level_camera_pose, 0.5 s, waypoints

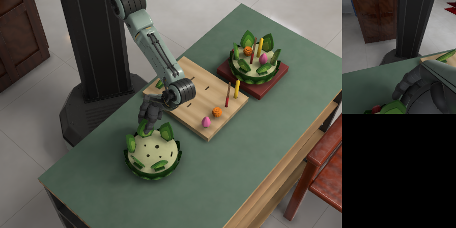R -101 1389 946, -37 86 -37, -20 31 93, 36, tips 19 27 149, 31 82 150, 8 83 150, -13 48 78. Base. Camera 1480, -1 81 58, 100 1 0
R475847486463586463480531593036t500500500i500500500m500500500r500500500 B500500500

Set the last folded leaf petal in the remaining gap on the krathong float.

R475845487463586463480531593036t500502500i500501500m500501500r500500501
